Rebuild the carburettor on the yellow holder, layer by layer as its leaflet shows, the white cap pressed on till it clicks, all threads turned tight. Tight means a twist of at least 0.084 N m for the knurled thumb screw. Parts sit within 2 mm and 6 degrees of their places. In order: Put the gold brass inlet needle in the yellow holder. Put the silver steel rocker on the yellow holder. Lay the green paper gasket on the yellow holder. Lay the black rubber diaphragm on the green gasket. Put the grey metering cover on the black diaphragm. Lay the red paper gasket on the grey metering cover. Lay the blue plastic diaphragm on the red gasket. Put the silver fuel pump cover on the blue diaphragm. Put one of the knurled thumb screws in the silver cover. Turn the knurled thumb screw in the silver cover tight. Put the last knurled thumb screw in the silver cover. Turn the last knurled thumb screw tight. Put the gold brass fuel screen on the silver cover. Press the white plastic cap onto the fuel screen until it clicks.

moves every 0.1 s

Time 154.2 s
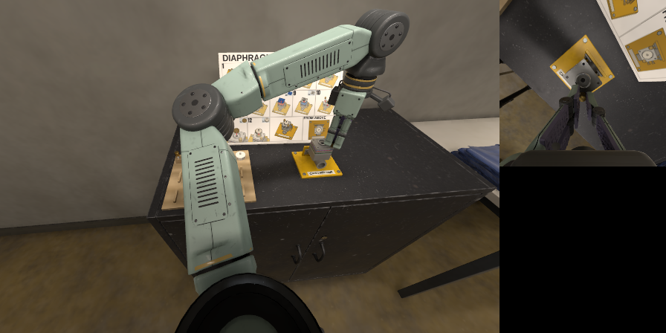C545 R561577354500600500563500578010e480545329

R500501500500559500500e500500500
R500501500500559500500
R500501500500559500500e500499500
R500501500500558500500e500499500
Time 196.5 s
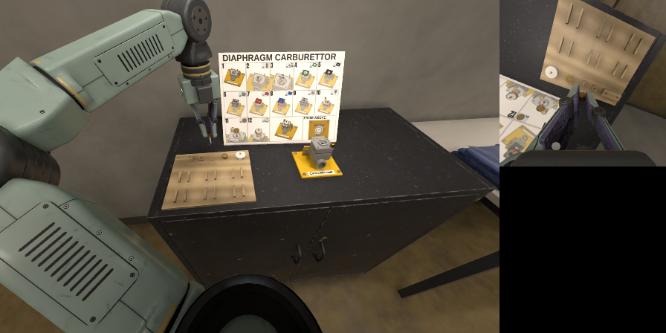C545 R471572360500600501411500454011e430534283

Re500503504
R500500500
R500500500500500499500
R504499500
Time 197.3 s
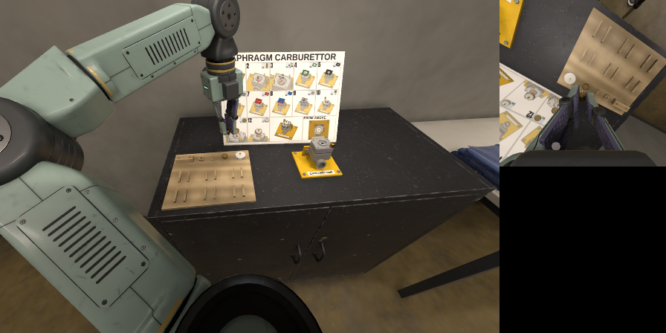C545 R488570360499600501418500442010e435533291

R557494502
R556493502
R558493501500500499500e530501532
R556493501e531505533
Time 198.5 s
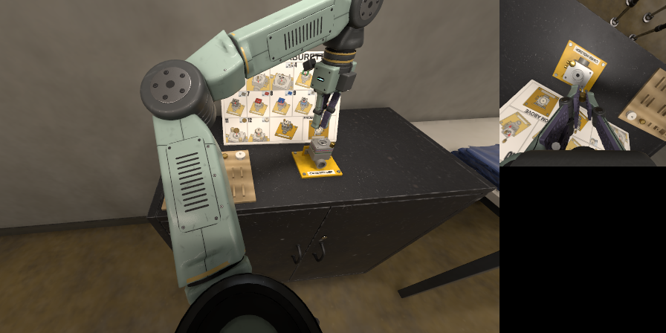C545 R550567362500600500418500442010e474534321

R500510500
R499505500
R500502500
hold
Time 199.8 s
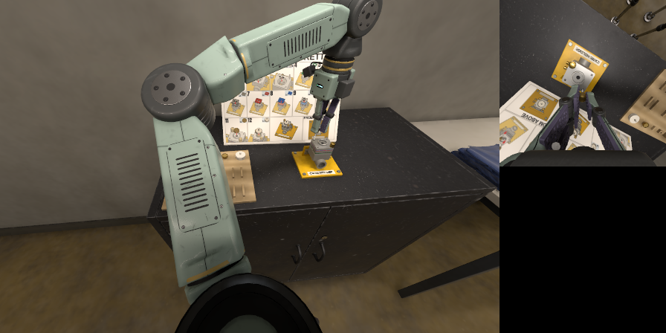C545 R550570362500600500418500442011e473535322

R500502500
R500502500
R500503500
R500505500
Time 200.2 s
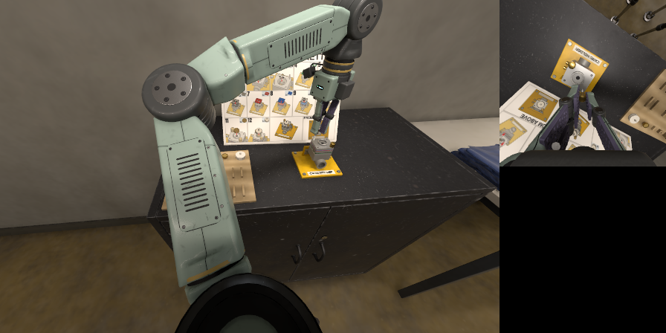C545 R550571362499600500418499442010e473535322

R500506500
R500506500
R500506500
R500506500
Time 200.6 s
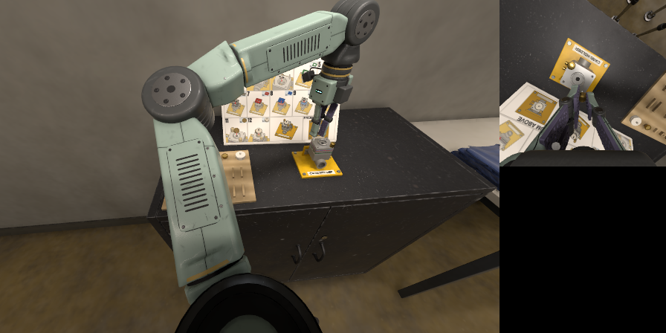C545 R550574362499600500418499442010e472536322

R500506500
R500506500
R500505500
R500503500
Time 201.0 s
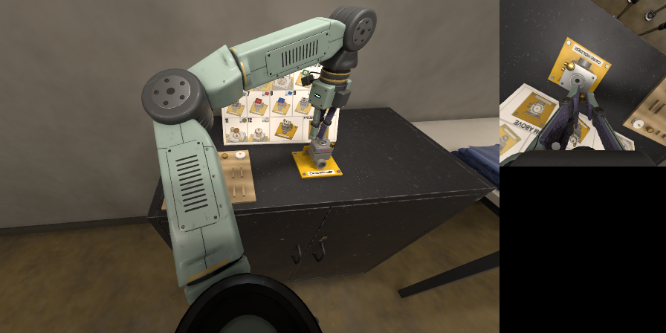C545 R550576362499600500418499442010e472537322

R500502500
hold
R500501500
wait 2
R500501500500500500490
hold
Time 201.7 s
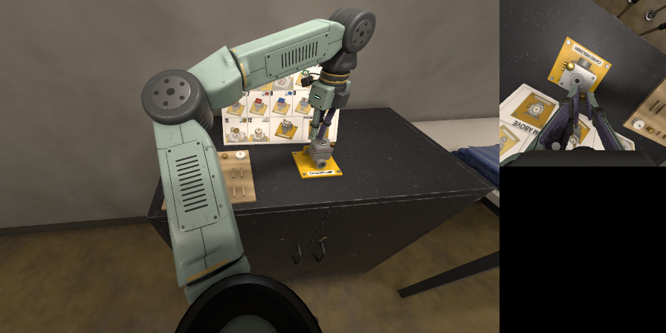C545 R550577362499600500418499442011e472537322

R500501500500511500500
R500501500499532500500
R500501500499548500500
R500501500499553500500
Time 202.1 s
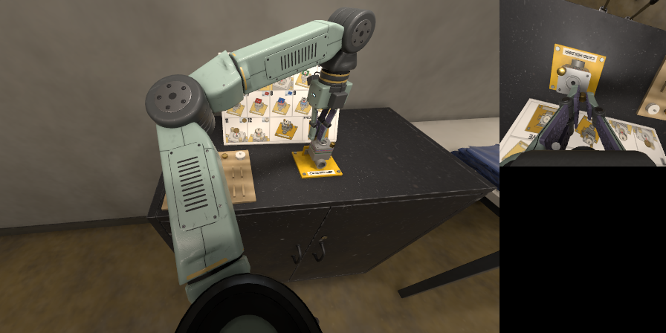C545 R550577362499600500403499477010e472540324

R500501500500554500500
R500501500499555500500
R500501500499554500500e501507504
R500501500499555500500e501503502
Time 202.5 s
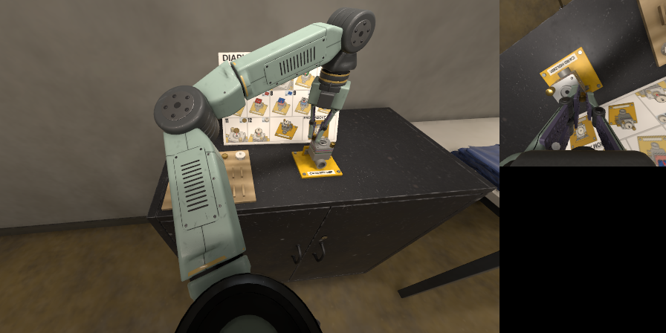C545 R550577362499600500414499551010e472545326

R500501500499554500500
R500501500499555500500e501499500
R501501500499554500500
R501501500500555500500e500499500
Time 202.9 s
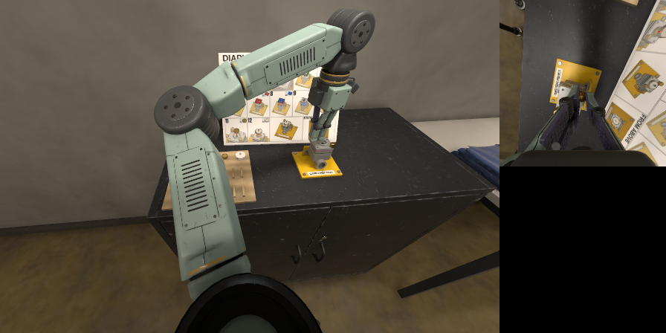C545 R550577362499600500474500597010e473545327

R501501500500554500500e500498499
R501501500499553500500
R501501500499554500500e501499500
R501501500499554500500e500498499
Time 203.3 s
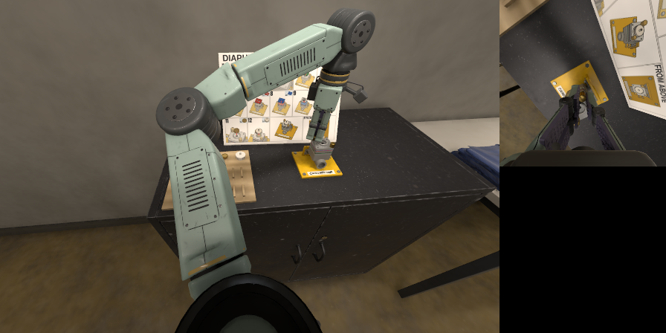C545 R550577362499600500548501588010e473545327

R500501499500554500500
R500501499500554500500e500499500
R500501499499554500500
R501501499499553500500e501504502
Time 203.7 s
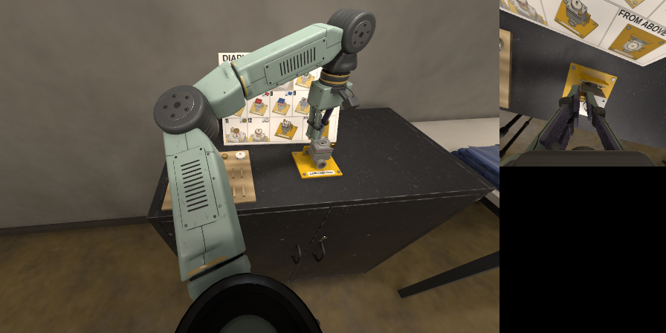C545 R550577362499600500596500529010e472545327

R500501499499554501500e501499500
R500501499499554501500
R500501499499555500500
R500501499499554500500e501504502
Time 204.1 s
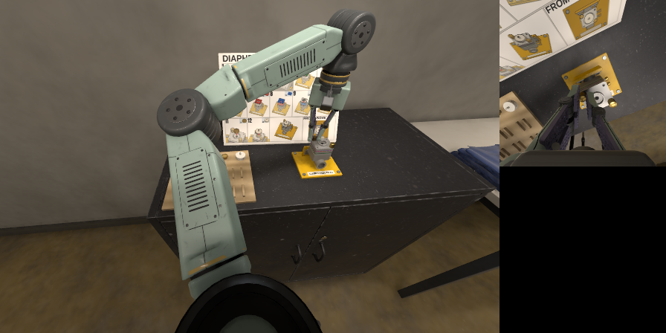C545 R550577362499600500589501454010e473547327

R500500499500542500500e499493497
R500500500500523500500
hold
hold
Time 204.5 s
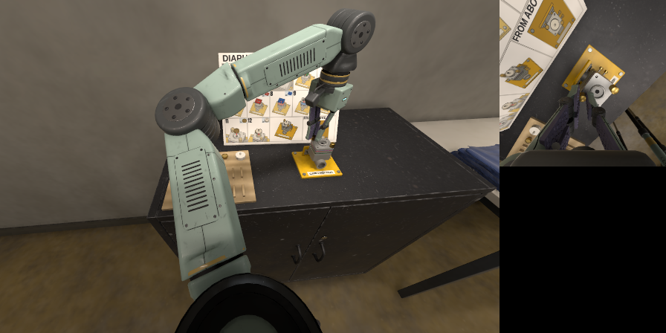C545 R550577362499600500565501424010e473546327

hold
R500500500500500500510
R500500500500500500509
hold
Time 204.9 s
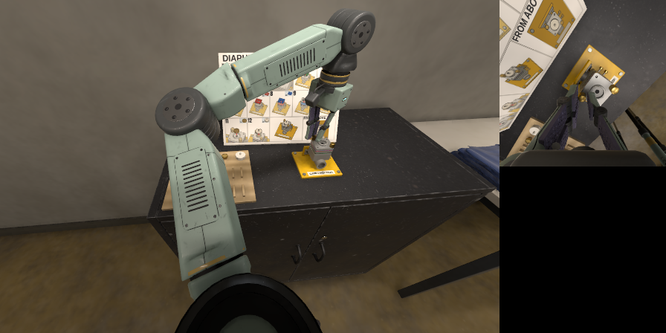C545 R550577362499600500565501424018e473546327

hold
R500500500500488500500
R500500500500467500500
R500500500500451500500
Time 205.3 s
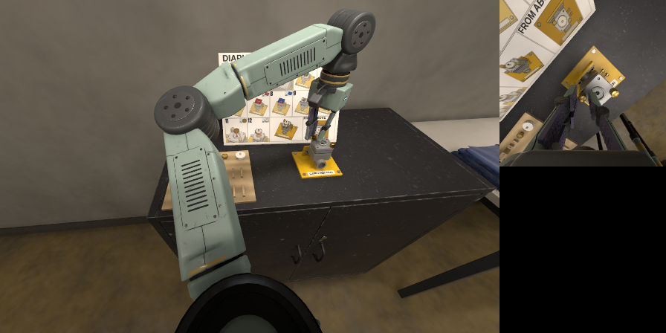C545 R550577362499600500579501439019e472544326

R500500500501446500500e499483492
R500500501501445500500
R500500500500444500500
R500500500500444500500
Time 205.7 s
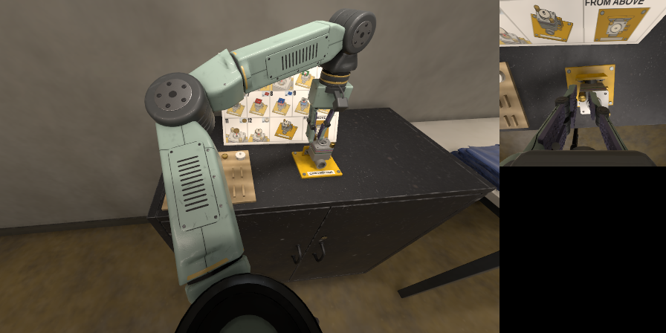C545 R550577362499600500599501513019e472538323

R500500501501446500500e500496498
R500500501501446500500e499502501
R500501500501445499500e499504502
R500500500501445500500
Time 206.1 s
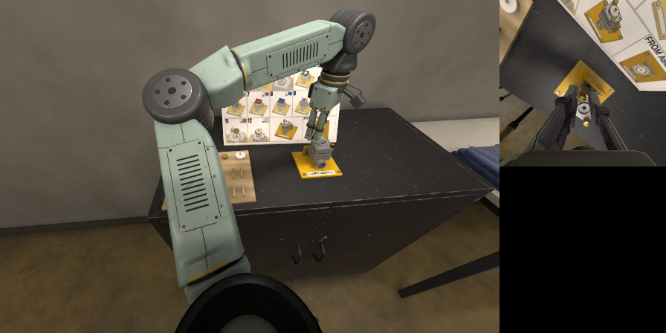C545 R550577362499600500562501578019e472537322

R500500500500444500500e500501500
R500500500500443500500
R499501500501445499500e498503501
R499500500501445500500e499500500
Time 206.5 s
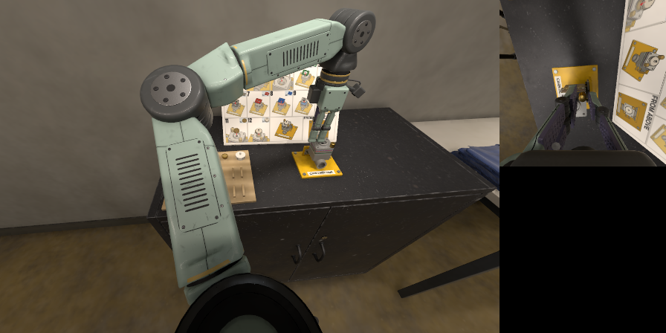C545 R550577362499600500488500599019e472536322

R500500500501445500500e500505503
R500500500501444500500e500500500
R500501500500445500500e500499499
R499500500500444500500e500499499
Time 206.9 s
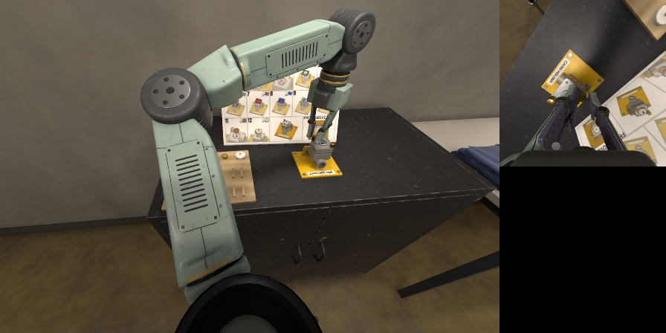C545 R550577362499600500421499562019e472536322

R500500500500445500500e500501501
R500500500501445500500e499502501
R500500499501444500500
R500500499501444500500e500501500
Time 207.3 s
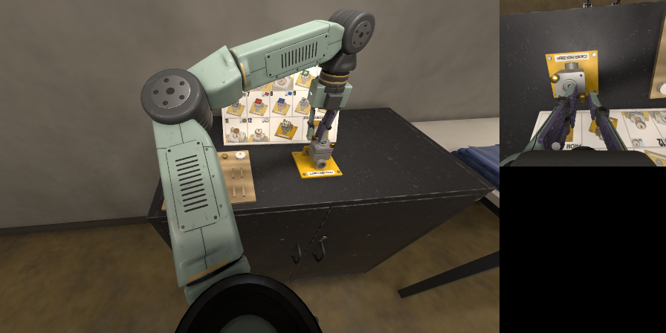C545 R550577362499600500401499488019e472536322

R500500500500444500500
R500501500500445500500e500502501
R500500500501445500500e500499500
R501500500501445500500e501504503
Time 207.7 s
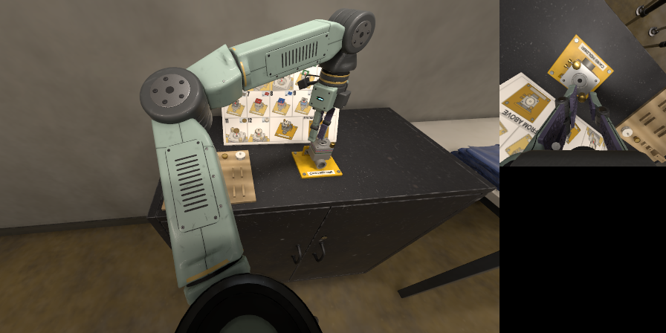C545 R550577362499600500438500421019e472536322

R500500500500444500500e501500500
R500500500500457500500
R500500500500477500500
hold
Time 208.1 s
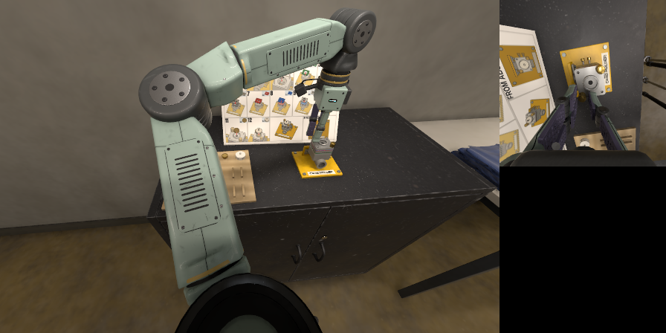C545 R550577362499600500493500400019e472535321

hold
hold
R500500500500500500481
hold
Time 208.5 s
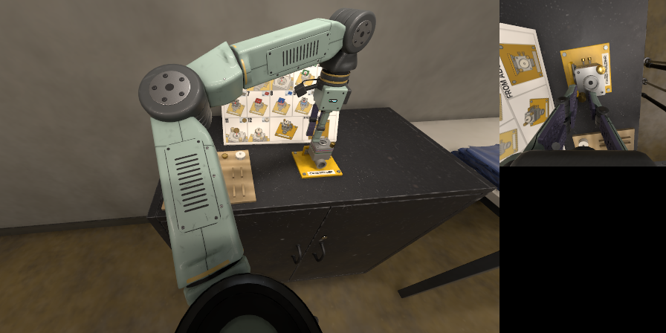C545 R550577362499600500494500400018e472535321

hold
hold
hold
hold
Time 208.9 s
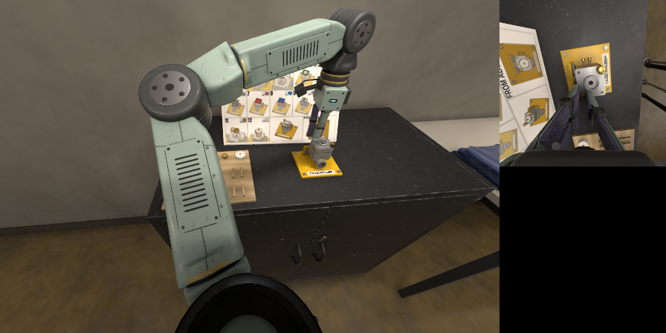C545 R550577362499600500494500400010e472535321

R500500500500512500500
R500500500500533500500
R500500500500549500500
R500500500499554500500
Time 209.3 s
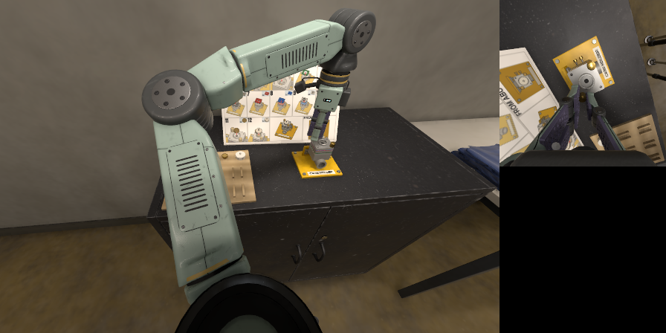C545 R550577362499600500455500410010e472538323

R500500500499555500500e502518510
R500500500499555500500
R500500500499555500500
R500500500499556500500e500505502
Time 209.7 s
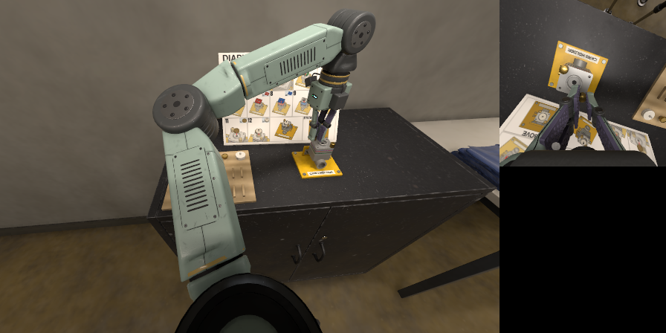C545 R550577362499600500405499468010e472545326

R500500500499555500500
R500500500499556500500e500503501
R500499500499555500500e500497499
R500499500499556500500
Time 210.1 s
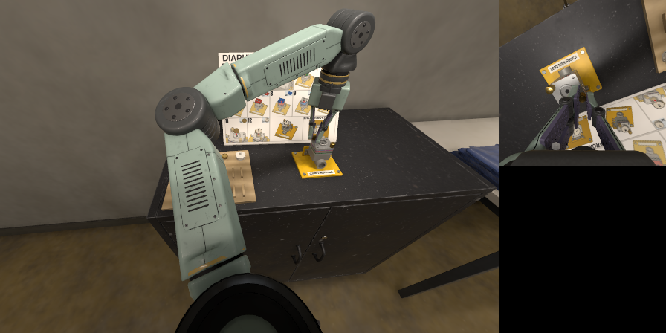C545 R550577362499600500410499544010e472545326

R500499500499556500500e500500500
R501499500499555500500e500498499
R501499500499555500500
R501499500499555500500e500499499
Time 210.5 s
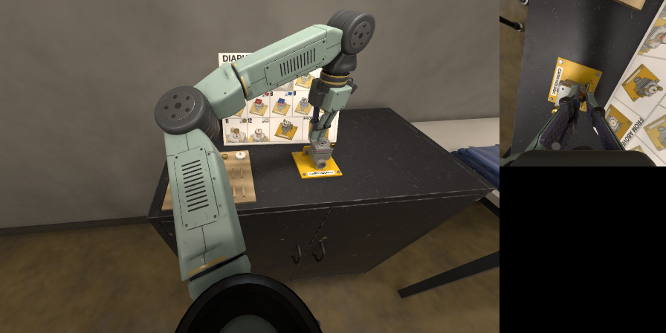C545 R550577362499600500468500595010e473546327

R500499500499555500500e500498499
R500499500500555500500
R500499500499554500500e500499499
R501499499499555500500
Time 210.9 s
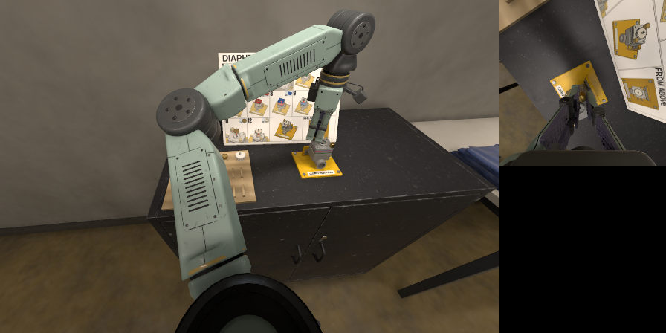C545 R550577362499600500545500590010e473545327

R501499499499555500500e501499500
R500499499499556500500e500497499
R500499499500555500500
R500499499500554500500e499499499
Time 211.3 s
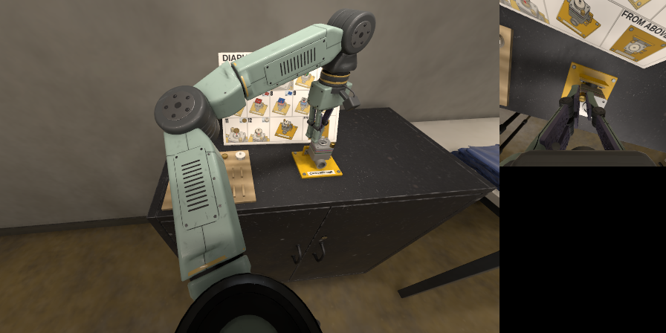C545 R550577362499600500595501532010e472545327

R500499499499555500500e501498500
R500499499499555500500
R500499499499556500500e501501501
R500499499500556500500e501499500
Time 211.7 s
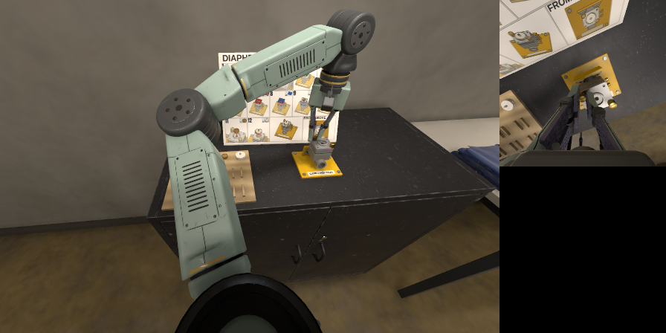C545 R550577362499600500590501456010e473546327

R500499500500544500500
R500499500500523500500
hold
hold
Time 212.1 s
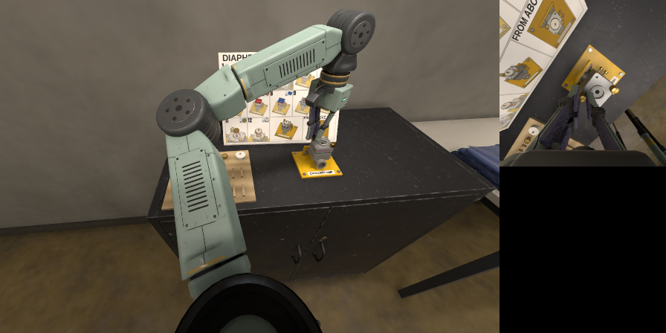C545 R550577362499600500566501425010e473547327

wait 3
R500498500
hold
hold
R500498500500500500510
R500498500500500500509
hold
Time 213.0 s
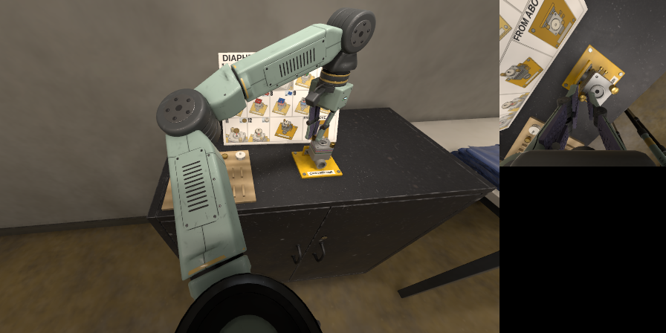C545 R550577362499600500566501425018e473546327

hold
R500501500500489500500
R500500500500468500500
R500500500500452500500
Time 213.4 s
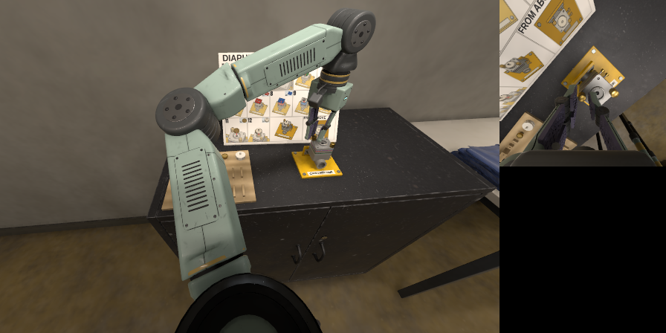C545 R550577362499600500579500439019e473545327

R500500500500445500500
R500500500501444500500e498482491
R500499501501444500500
R500499501500445500500
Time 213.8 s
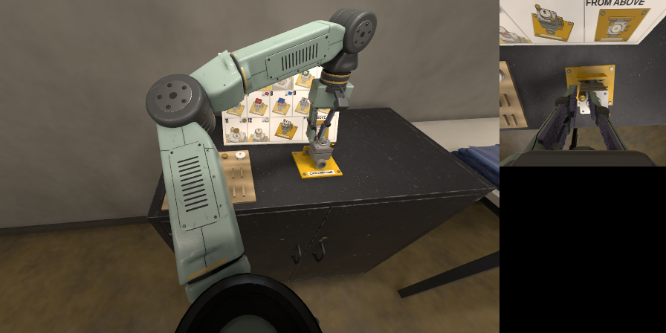C545 R550577362499600501599501513019e472538323

R500500501500446500500e500493496
R499500500501444500500e499496498
R500500500501445500500e499503501
R500500500501444500500
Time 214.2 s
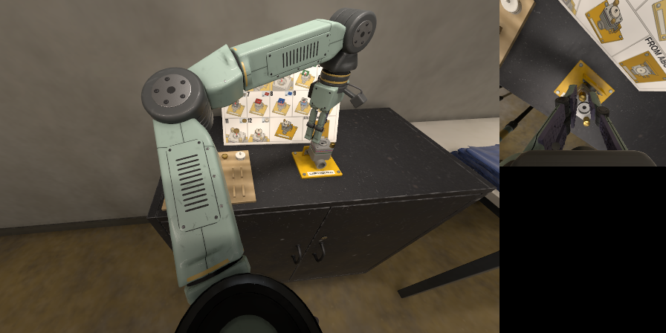C545 R550577362499600500561500579019e472537322

R500501500500445500500e499500499
R499500500500444500500e499501500
R500500500501446499500
R500500500501445500500e499501500
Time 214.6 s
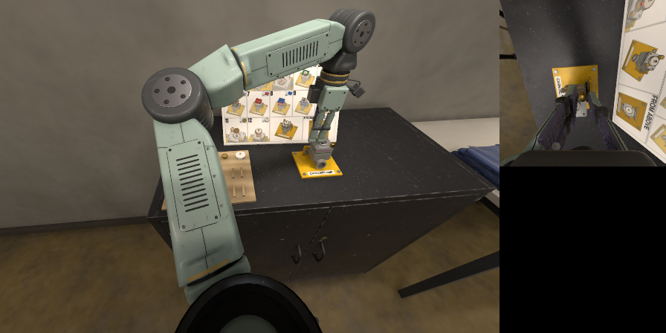C545 R550577362499600500488500599019e472536322

R499499500501444500500e499501500
R499500500500444500500e499505503
R500500500500445500500
R501500499501445500500e500501501
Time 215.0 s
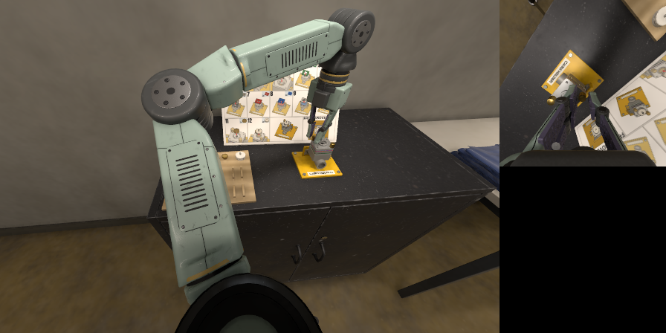C545 R550577362499600500421500561019e472536322

R500500500501445500500e500500499
R500500500500445500500e499505502
R499500500500445500500e500500500
R500500499501445500500e499499499
